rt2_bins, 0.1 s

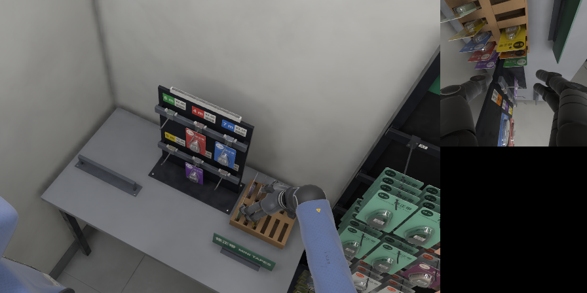R 741 -392 217, 19 51 -84, -97 25 -7, 87, tips 0 -55 177, 15 54 178, -15 54 178. Base. Camera 31 -493 1533, 53 20 -82, 45 -89 8

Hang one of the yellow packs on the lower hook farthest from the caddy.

0 132 121 124 128 127 143 108 128 128 128 128 128 128 128 128 128 128 128 128
